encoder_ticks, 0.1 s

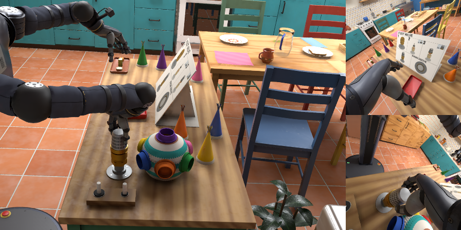R joints 89 19 -101 64 -48 81 85, 534 -44 952, 0 0 -100, -70 72 0, 52, tips 15 13 125, 21 80 125, 4 81 126, -12 80 122, -28 82 110. L joints 80 66 -64 136 56 -115 129, 460 312 1099, 34 -14 -93, -38 -93 0, 96, tips 15 12 123, 21 -106 124, 4 -106 125, -13 -107 122, -28 -104 102. Torso joints 713. Base. Camera 742 -1024 1615, -3 87 -50, 99 8 7
3059,2262,902,2780,1497,2968,3011,52,15,13,125,21,80,125,4,81,126,-12,80,122,-28,82,110,2954,2802,1321,3591,2682,738,3515,96,15,12,123,21,-106,124,4,-106,125,-13,-107,122,-28,-104,102,713,0,0,2048

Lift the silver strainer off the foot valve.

3059,2261,901,2780,1497,2968,3011,48,15,18,125,21,76,125,4,76,125,-12,76,122,-28,79,110,2954,2803,1321,3591,2682,739,3515,96,15,12,123,21,-106,124,4,-106,125,-13,-107,122,-28,-104,102,713,0,0,2048
